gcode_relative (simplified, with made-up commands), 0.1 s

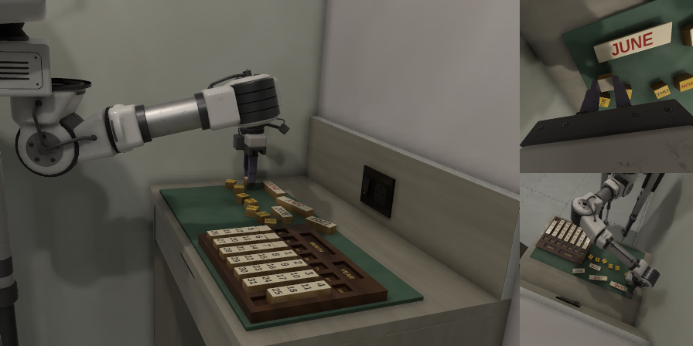R 715 260 43, 0 0 -100, -5 -100 0, 24. Camera 240 -971 437, 36 89 -28, 93 -36 5

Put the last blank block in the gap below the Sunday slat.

G91 G1 X-2.6 Y-7.1 Z7.6 A0.0 B0.0 C0.0 S15.2
